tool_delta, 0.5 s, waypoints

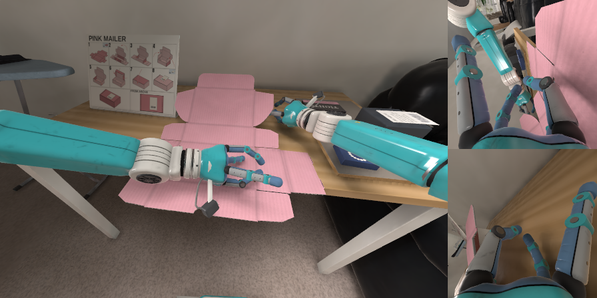R 197 241 526, -36 18 91, -2 98 -20, 7, tips 0 -10 123, 95 0 109, 0 10 123, -96 0 109. L 75 239 225, 98 18 10, -10 84 -53, 8, tips 0 11 123, 92 0 112, 0 -11 123, -91 0 113. Base. Head 2 40. Camera 1035, 0 64 77, 100 0 0

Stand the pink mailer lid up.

R499499500500499501501t500500500i502500498m500500500r499500499 L498507500499500497500t500500500i504500496m500500500r494500495 B500500500
